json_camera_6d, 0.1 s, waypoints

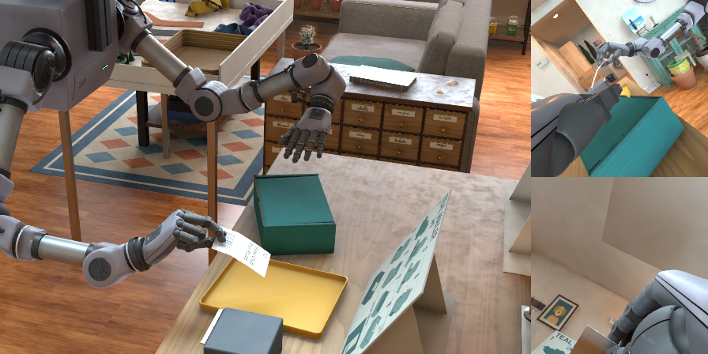R -88 114 1489, 97 21 11, 23 -86 -45, 0, tips 15 40 124, 21 52 125, 5 51 125, -12 43 56, -28 40 51. L 87 -39 1948, -15 98 15, 29 -11 95, 27, tips 56 -104 75, 30 -140 101, 5 -151 105, -20 -145 97, -44 -119 89. Base. Camera 1781, 2 -89 -46
{"right": {"position": [-0.088, 0.114, 1.489], "rotation": [-0.004, -0.461, 0.887, 0.234, -0.863, -0.448], "gripper": 0.000, "thumb": [0.015, 0.040, 0.124], "index": [0.021, 0.052, 0.125], "middle": [0.005, 0.051, 0.125], "ring": [-0.012, 0.043, 0.056], "little": [-0.028, 0.040, 0.051]}, "left": {"position": [0.087, -0.039, 1.948], "rotation": [-0.946, -0.184, 0.267, 0.289, -0.105, 0.951], "gripper": 0.027, "thumb": [0.056, -0.104, 0.075], "index": [0.030, -0.140, 0.101], "middle": [0.005, -0.151, 0.105], "ring": [-0.020, -0.145, 0.097], "little": [-0.044, -0.119, 0.089]}, "base": [0.000, 0.000, 0.000]}

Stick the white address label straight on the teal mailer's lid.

{"right": {"position": [-0.080, 0.102, 1.511], "rotation": [0.004, -0.460, 0.888, 0.234, -0.863, -0.449], "gripper": 0.000, "thumb": [0.017, 0.054, 0.119], "index": [0.020, 0.044, 0.122], "middle": [0.005, 0.046, 0.122], "ring": [-0.012, 0.042, 0.056], "little": [-0.027, 0.039, 0.051]}, "left": {"position": [0.087, -0.039, 1.948], "rotation": [-0.949, -0.182, 0.259, 0.281, -0.103, 0.954], "gripper": 0.026, "thumb": [0.056, -0.104, 0.075], "index": [0.030, -0.143, 0.097], "middle": [0.005, -0.154, 0.101], "ring": [-0.020, -0.144, 0.098], "little": [-0.045, -0.122, 0.086]}, "base": [0.000, 0.000, 0.000]}
